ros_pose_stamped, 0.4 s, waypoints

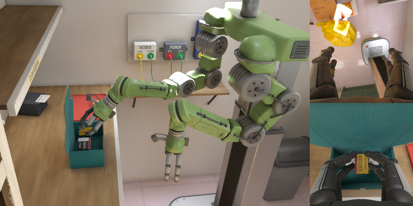R 663 10 128, 68 0 -74, 0 -100 0, 17, tips 18 -17 144, 18 15 144, -18 24 147, -18 -24 146. L 330 202 64, 4 -3 -100, -20 -98 2, 126, tips 18 74 147, 18 -74 147, -18 -74 147, -18 74 147. Base. Camera 577 1055 851, -17 -85 -50, -99 16 5
right_pose: {position: {x: 0.6633, y: 0.0099, z: 0.1282}, orientation: {x: -0.932, y: 0.002, z: -0.362, w: 0.000}}
right_gripper: {position: 0.0166}
right_thumb: {thumb_x: 0.0184, thumb_y: -0.0174, thumb_z: 0.1443}
right_index: {index_x: 0.0184, index_y: 0.0152, index_z: 0.1439}
right_middle: {middle_x: -0.0184, middle_y: 0.0235, middle_z: 0.1466}
right_ring: {ring_x: -0.0184, ring_y: -0.0239, ring_z: 0.1462}
left_pose: {position: {x: 0.3299, y: 0.2020, z: 0.0637}, orientation: {x: 0.994, y: -0.103, z: 0.023, w: 0.013}}
left_gripper: {position: 0.1261}
left_thumb: {thumb_x: 0.0184, thumb_y: 0.0740, thumb_z: 0.1466}
left_index: {index_x: 0.0184, index_y: -0.0741, index_z: 0.1465}
left_middle: {middle_x: -0.0184, middle_y: -0.0741, middle_z: 0.1465}
left_ring: {ring_x: -0.0184, ring_y: 0.0741, ring_z: 0.1465}
base: {forward: 0.0000, left: 0.0000, turn_left: 0.000}

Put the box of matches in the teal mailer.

right_pose: {position: {x: 0.6673, y: 0.0095, z: 0.1105}, orientation: {x: -0.932, y: 0.002, z: -0.362, w: 0.000}}
right_gripper: {position: 0.0161}
right_thumb: {thumb_x: 0.0184, thumb_y: -0.0176, thumb_z: 0.1445}
right_index: {index_x: 0.0184, index_y: 0.0149, index_z: 0.1438}
right_middle: {middle_x: -0.0184, middle_y: 0.0139, middle_z: 0.1440}
right_ring: {ring_x: -0.0184, ring_y: -0.0146, ring_z: 0.1437}
left_pose: {position: {x: 0.3298, y: 0.2019, z: 0.0637}, orientation: {x: 0.994, y: -0.103, z: 0.023, w: 0.013}}
base: {forward: 0.0000, left: -0.0001, turn_left: 0.000}
